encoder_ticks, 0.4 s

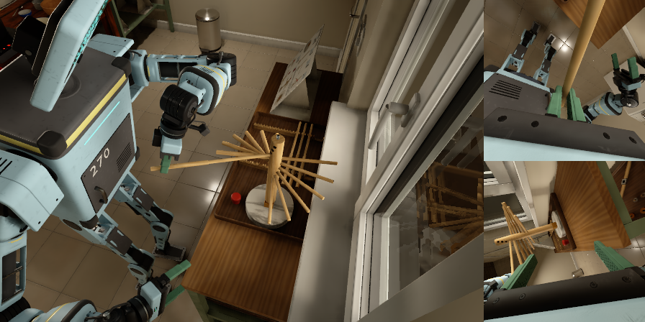R joints 4 41 5 116 -83 60 31, 404 -249 958, 42 83 -37, -17 -33 -93, 110. L joints 102 18 -70 114 110 -89 122, 290 -25 1148, -26 -30 -92, 42 -89 17, 12. Torso joints 495. Base. Camera 642 -460 1815, -17 60 -78, 96 27 -1
2098,2514,2100,3362,1104,2729,2404,110,3206,2256,1251,3349,3296,1041,3441,12,495,0,0,2048

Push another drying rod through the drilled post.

2098,2514,2101,3362,1104,2729,2404,110,3195,2289,1256,3279,3297,1004,3344,0,495,0,0,2048
